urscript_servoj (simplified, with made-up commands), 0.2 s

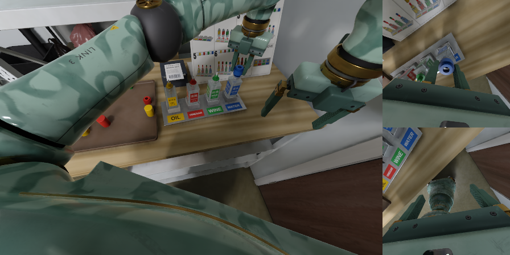R joints 120 43 -95 122 -107 109 -137, 398 -156 201, -1 0 -100, 0 -100 0, 110. L joints 105 -10 -89 33 132 -115 68, 611 -17 157, -1 -1 -100, -23 -97 1, 35. Torso joints 279. Base. Head 18 60. Camera 154 20 457, 48 15 -87, 31 -95 0
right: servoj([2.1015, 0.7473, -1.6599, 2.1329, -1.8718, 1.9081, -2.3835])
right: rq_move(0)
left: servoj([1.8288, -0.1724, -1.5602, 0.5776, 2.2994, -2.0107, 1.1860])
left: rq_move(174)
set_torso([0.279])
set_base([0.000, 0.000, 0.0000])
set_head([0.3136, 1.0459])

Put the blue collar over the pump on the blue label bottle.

left: servoj([1.8063, -0.1654, -1.5644, 0.5954, 2.2731, -1.9808, 1.1802])
left: rq_move(198)
set_base([0.000, 0.000, 0.0001])
